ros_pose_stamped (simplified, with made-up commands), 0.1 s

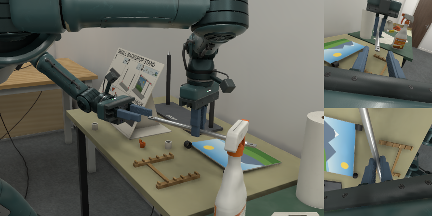R 488 -93 122, 0 0 -100, -91 -41 0, 12. L 415 68 124, 40 -91 -1, -91 -40 0, 40. Base. Camera -23 -804 465, 47 82 -31, 87 -49 2
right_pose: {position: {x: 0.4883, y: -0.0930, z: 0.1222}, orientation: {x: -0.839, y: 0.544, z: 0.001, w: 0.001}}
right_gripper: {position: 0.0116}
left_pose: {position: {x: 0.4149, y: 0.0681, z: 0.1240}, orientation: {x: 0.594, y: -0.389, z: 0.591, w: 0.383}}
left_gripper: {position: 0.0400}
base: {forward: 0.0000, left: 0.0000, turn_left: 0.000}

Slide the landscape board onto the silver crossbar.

right_pose: {position: {x: 0.4881, y: -0.0930, z: 0.1227}, orientation: {x: -0.839, y: 0.544, z: 0.001, w: 0.001}}
right_gripper: {position: 0.0000}
left_pose: {position: {x: 0.4259, y: 0.0438, z: 0.1237}, orientation: {x: 0.595, y: -0.388, z: 0.591, w: 0.382}}
base: {forward: 0.0002, left: 0.0002, turn_left: 0.000}
